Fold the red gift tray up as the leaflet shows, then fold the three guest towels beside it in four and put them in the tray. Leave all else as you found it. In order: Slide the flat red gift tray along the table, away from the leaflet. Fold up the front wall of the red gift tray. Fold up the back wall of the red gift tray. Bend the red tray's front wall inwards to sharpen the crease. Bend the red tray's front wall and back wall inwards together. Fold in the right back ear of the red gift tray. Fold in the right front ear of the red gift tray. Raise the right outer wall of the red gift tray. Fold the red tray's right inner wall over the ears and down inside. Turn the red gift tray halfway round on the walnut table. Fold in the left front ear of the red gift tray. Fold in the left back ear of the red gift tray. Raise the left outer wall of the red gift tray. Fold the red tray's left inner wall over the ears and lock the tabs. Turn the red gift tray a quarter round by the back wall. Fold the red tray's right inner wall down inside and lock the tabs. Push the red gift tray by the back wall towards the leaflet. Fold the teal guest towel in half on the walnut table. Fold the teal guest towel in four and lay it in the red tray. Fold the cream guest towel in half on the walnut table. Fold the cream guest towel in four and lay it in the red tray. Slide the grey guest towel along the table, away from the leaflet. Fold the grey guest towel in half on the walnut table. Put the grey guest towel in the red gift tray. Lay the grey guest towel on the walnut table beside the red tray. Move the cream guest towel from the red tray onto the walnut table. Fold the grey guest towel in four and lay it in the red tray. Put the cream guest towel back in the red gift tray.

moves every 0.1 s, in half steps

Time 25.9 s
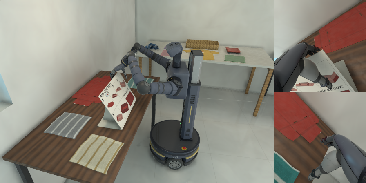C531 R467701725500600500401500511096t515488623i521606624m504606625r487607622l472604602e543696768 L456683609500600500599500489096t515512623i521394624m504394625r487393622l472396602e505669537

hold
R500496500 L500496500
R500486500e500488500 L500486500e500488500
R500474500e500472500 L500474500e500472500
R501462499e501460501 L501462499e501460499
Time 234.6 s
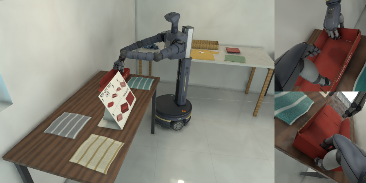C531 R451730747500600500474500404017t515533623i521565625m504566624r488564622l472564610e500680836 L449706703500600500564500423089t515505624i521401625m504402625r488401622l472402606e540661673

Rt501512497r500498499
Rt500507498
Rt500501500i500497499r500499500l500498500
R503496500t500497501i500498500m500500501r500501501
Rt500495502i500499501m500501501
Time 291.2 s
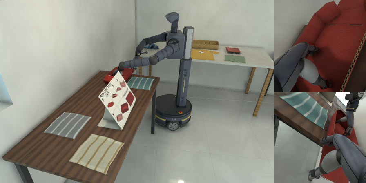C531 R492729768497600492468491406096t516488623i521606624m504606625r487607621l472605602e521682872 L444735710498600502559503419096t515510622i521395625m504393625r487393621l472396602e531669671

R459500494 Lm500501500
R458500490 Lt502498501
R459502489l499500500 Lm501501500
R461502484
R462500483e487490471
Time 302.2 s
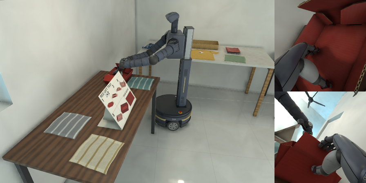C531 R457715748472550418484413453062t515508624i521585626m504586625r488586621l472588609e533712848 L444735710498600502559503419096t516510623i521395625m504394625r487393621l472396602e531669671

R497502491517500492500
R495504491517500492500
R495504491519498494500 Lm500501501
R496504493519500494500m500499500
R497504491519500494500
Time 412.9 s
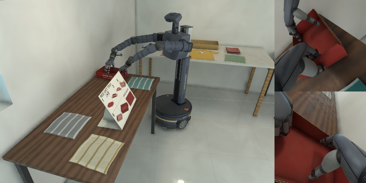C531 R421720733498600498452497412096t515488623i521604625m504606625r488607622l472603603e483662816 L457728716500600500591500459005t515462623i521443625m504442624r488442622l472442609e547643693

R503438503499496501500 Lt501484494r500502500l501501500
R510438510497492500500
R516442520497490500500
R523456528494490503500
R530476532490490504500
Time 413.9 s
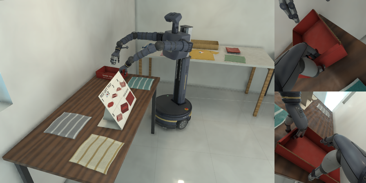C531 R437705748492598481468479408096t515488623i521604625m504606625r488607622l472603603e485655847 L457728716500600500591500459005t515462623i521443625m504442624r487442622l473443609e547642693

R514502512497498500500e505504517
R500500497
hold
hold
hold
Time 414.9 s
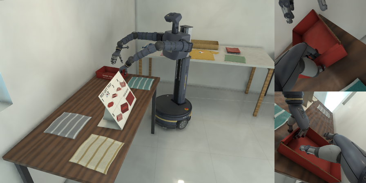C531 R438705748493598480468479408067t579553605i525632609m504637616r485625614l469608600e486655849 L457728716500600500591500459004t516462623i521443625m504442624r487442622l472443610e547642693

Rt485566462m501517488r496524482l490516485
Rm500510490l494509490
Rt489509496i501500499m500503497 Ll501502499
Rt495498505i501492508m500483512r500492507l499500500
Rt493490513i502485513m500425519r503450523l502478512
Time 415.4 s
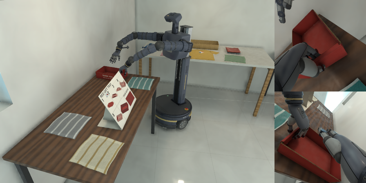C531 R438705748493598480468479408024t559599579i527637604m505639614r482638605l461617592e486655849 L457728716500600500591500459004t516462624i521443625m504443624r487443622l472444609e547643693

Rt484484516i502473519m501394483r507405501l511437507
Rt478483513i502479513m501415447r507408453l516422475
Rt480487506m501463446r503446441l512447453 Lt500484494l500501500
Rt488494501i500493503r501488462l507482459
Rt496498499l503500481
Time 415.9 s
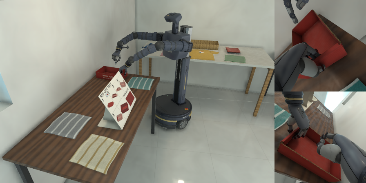C531 R438705748493598480468479408000t532580594i529612620m505539569r490536564l478537559e486655849 L457728716500600500591500459004t515462624i521443625m504443624r487443622l472444609e547643693

Rt500497501m500501495r500501495l501501494
R510506499497500500500r500502495
R530520500494500503500t501498501l500500499
R544528500491500503500
R548528499490500504500t500500499m500500499
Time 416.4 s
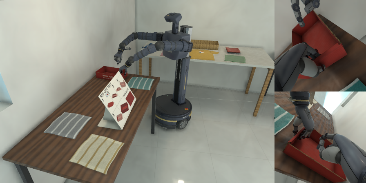C531 R444709748491597476468474409000t533578595i529610621m505540564r490538559l478537555e487656853 L457728716500600500591500459004t515462624i521443625m504443624r487443622l472444609e547643693

R548528496490500504500
R548528496490500504500
R548528496491500503500e508508517
R548526493493500501500e507512513
R549524488e504518507
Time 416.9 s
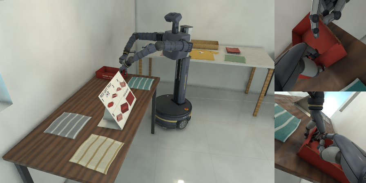C531 R457716746489594468469466411000t533578594i529610621m505540564r490538558l478537555e489659858 L457728716500600500591500459004t515462624i521443625m504443624r487443622l472444609e547642693

R547524483e500522497
R535516484
R516506491
hold
R500500500
hold
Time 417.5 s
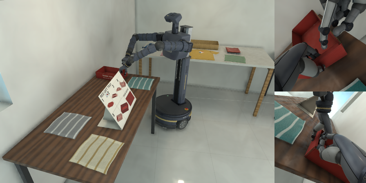C531 R463719744489594468469466411000t533578594i529610621m505540564r490538558l478537555e489663857 L457728716500600500591500459004t515462624i521443625m504443624r487443622l472444609e547643693

R500504500 Lt499486495i499509497m501505498r500501500l501501500
R500512500 Lt499488496i499508498
R500516500 Lt498489496i500507498
R499516501 Lt499490496m500504498
R500514500499500501500
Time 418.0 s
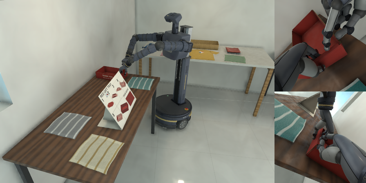C531 R463722744489594468469466411000t533578594i529610621m505540564r490538558l478537555e489664857 L457728716500600500591500459005t515462624i521443625m504443624r487443623l472444610e547643693

R500514500 Lt498490497i499506498
R500514500 Lt498491497
R500516500i500499501
R500518500501500499500
R500518500 Lt499491497
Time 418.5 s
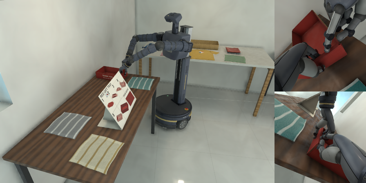C531 R463724744488593466469464412000t533578594i529614620m505540564r490538558l478537555e490667857 L457728717500600500591500459005t515463624i520443625m504443624r487443623l472444610e547643693

R500520500i499496502
R499522499i499494503
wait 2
Ri498490504
Ri498489504
R499518501i497489504
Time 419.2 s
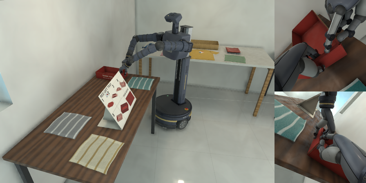C531 R463724744488593464470462412000t533578594i530614620m505540564r490538558l478537555e490668857 L457728717500600500591500459005t515463624i520442625m504443624r487443623l472444610e547643693

R499512501
R499498501i497488504 Lt500491497l499500500
R499490501i498488504
R497490500i498488504
R497494503
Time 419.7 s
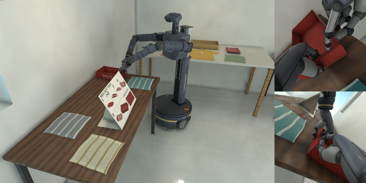C531 R463722744489594467469465412000t533578594i528606623m505540564r490538558l478537555e490666857 L457728716500600500591500459005t515463624i520443625m504443624r487443623l471444610e547643693

R496498504i499494502
R497502503
Ri500499500
R499504499i501501500
R500506500i501502499
R501508499i501500500
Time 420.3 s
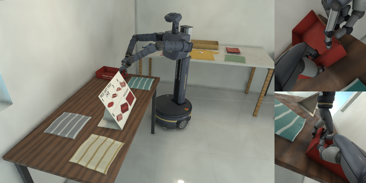C531 R462723744489594467469465411000t533578594i527604623m505540564r490538558l478537555e490665857 L457728716500600500591500459005t515463624i520443625m504443624r487443623l471444610e547643693

R501510499i501500500 Lm500503499l501501500
R501512499i501502500
R501514499i502502499
R500514497i502502499
hold
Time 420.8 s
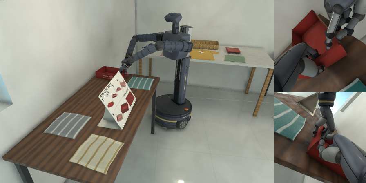C531 R462725744489594467469465412000t533578594i528609622m505540564r490538558l478537555e490667857 L457728716500600500591500459005t515463624i520443625m504443625r487443623l472444610e547643693

hold
Ri502501500
hold
R501496499 Lt500495498i500503499m500501499
R500488500i502501499 Lt500499500i500499500m500499500r500499500
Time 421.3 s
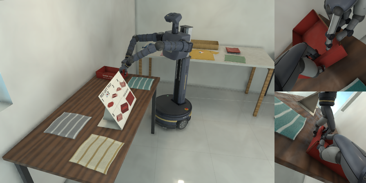C531 R462725744489594468469466411000t533578594i528609622m505540564r490538558l478537555e490666857 L457728716500600500591500459006t515464624i520443625m504443625r487443623l472444610e547643693

R499484501 Lt500501500i500498500m500498500r500498500l500498500
R499484501 Lt500501500
R500490500i500501500
R506496497i499500500
R507498496
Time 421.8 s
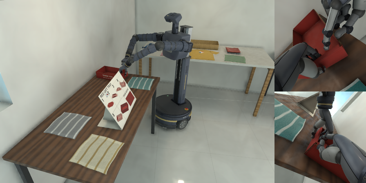C531 R462722744489594468469466411000t533578594i530611621m505540564r490538558l478537555e490665857 L457728716500600500591500459011t515466624i520441625m504440625r487441623l472442610e547643693

R506500497
R503502497
R501506499
R500508500 Lt500498500
R500510500
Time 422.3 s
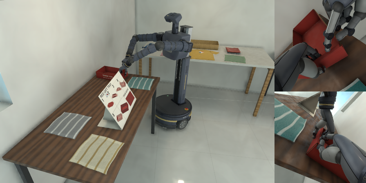C531 R463723744489594468469466411000t533578594i529610621m505540564r490538558l478537555e490666857 L457728716500600500591500459011t515466624i520440625m504440625r487441623l472442610e547643693

R500510500
Ri500499501 Lt500498499
Ri500498501
Ri500497502
Ri500496502 Li500502500
Li500502499
Ri501498501 Lm500501500
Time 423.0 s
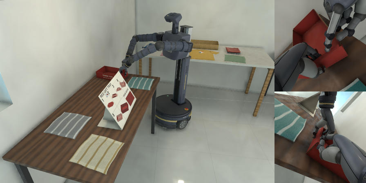C531 R463724744489594467469465412000t533578594i528611621m505540564r490538558l478537555e490667857 L457728716500600500591500459010t515466624i520441625m504440625r487441623l472442610e547643693

hold
L503500500
Ri501498500
hold
Lt501498499m500501499
R500502500i500495501
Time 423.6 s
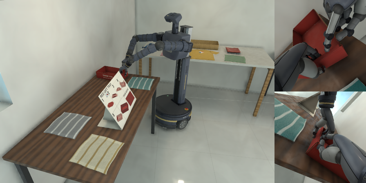C531 R463724744489594467469465412000t533578594i529612620m505540564r490538558l478537555e490667857 L457728716500600500591500459010t515466624i520441625m504441625r487441623l472442610e547642693

R500496500
R501490499i500494502 Lt500497499i500501500
R504490499i500495502 Lt500498500m500499501r501504499l500501499
R506494497i500496501 L500498500t501495499i500503499m501500500
R506498497i500499500 Lt501490497i500505498m500502499
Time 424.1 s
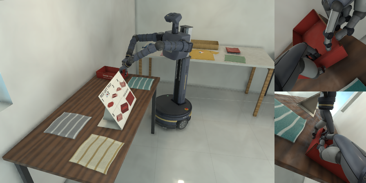C531 R463722744489594468469466411000t533578594i528605622m505540564r490538558l478537555e490666857 L457728716500600500591500459011t515466624i520441625m504440625r488442622l472443609e547642693

Lt501491498i500504499
R504504499 Lm500501500
R503508500i501501500 Lt501494499i500502500
R503512500 Lt500496499i500501500l501500500
R501514499i502500500 Lt500498499i500499500r500502499
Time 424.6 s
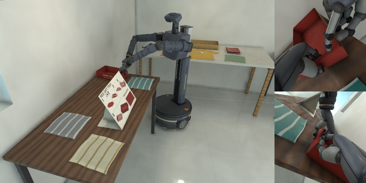C531 R464723743489594467469465412000t533578594i528608622m505540564r490538558l478537555e490667857 L457728716500600500591500459007t515464624i521443625m504442624r488443622l472442609e547642693

R501512499i502501500 Lt500499500m500499501
Lt501499500
Lr500501499l500499500
Ri502500501 Lt501499499i500499500r500502499
Ri501499501 Lr500502499
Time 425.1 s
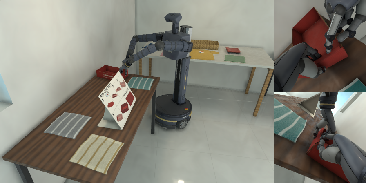C531 R464724743489593466469464412000t533578594i529611621m505540564r490538558l478537555e490668857 L457728717500600500591500459011t514467624i521441625m504441625r487442622l473442609e547642693

Lt501499500r500502499
hold
Lt501495499i500501500
Ri501497501
L501502499t501496499e502504493
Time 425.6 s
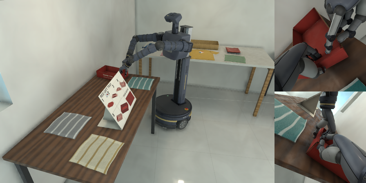C531 R464724743489594467469465412000t533578594i529612621m505540564r490538558l478537555e490668857 L457728716500600500591500459012t514468624i521441625m504440625r487442622l473441609e547642693

Ri501498501 L503500497t501492498i500503499m500501499e503504489
Ri501498501 L504500499t502487496i500506498m500503498r501503499e506502489
Lt502483494i500508497m500504498r501504499
L500500500
Lr500504498
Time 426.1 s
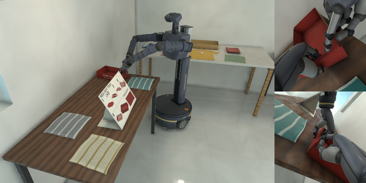C531 R464724743489594467469465412000t533578594i529612621m505540564r490538558l478537555e490668857 L458728716500600500591500459005t514463623i521444624m504443624r488443622l473441609e548643691

Lt502487496
hold
Ri501498500
Lr501503499
Ri501497501
Ri501495501 Lt503487495
R501506499
R503508500i501494502 Lm500503499
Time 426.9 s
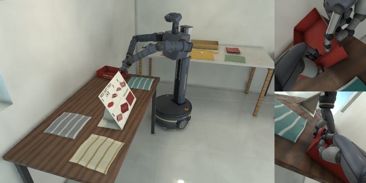C531 R464724743489594467469465412000t533578594i529611620m505540564r490538558l478537555e490668857 L458728716500600500591500459006t514464623i521444624m504443624r488443622l473441609e548643691

R503510500
R503512500
R503514500 Lt503487496
R503514500i501493502
R501516499i501492503
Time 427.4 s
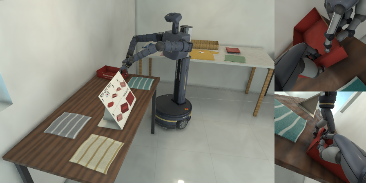C531 R464724743488593466469464412000t533578594i529612620m505540564r490538558l478537555e490668857 L458728716500600500591500459006t514464623i521444624m504443624r488443622l473441609e548643691

R503516497
hold
Ri500491503
R501516499i500490503
Ri500490504
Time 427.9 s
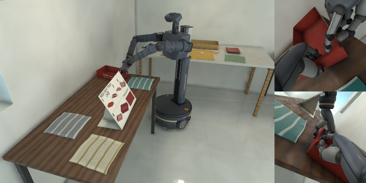C531 R464724743488593465469463413000t533578594i529612620m505540564r490538558l478537555e490669857 L458728716500600500591500459006t514464624i521444624m504443624r488443622l473441609e548643691

Ri501490504 Lt503488496i499505499
Ri501490504 Lt501494498i500502499m500501499r500502499
Lt501500500i501500500m500499500r500499500
Lt500501500i500498500m500498500r500498500l500498500
Lt500501500i500498500
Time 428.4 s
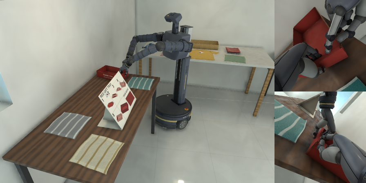C531 R464724743488593465469463413000t533578594i529612621m505540564r490538558l478537555e490669857 L458728716500600500591500459010t514466624i521443624m504442624r488441622l473440609e548643691

hold
Li500501500
Li500501500
Ri500489503
Lt501498499
hold
Ri500487503
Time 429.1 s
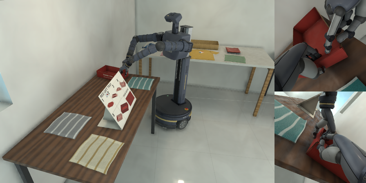C531 R464724743488593465469463412000t533578594i529611621m505540564r490538558l478537555e490669857 L458728716500600500591500459010t514466623i521443624m504441624r488441622l473439609e548643691

hold
hold
Ri500487504
Ri500486504 Lt501498500
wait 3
R503516503i500485505 Lt501501500i500497500m500497500r500497500l500497500
R503514503
